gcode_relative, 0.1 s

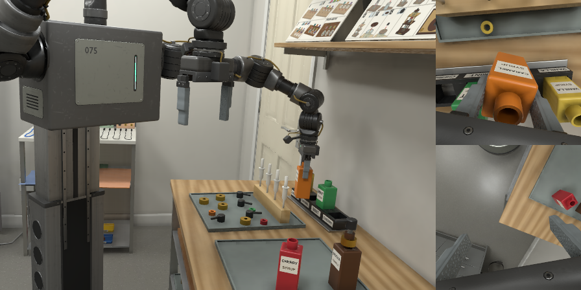R 524 -34 463, 0 0 -100, 0 100 0, 110. L 336 743 156, 1 -1 -100, -65 76 -1, 54. Base. Camera 1106 -640 598, -65 73 -22, 73 68 7

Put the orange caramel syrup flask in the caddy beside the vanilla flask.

T2 G91 G1 X5.7 Y16.6 Z0.2 A-0.2 B-0.1 C4.3 S43.5
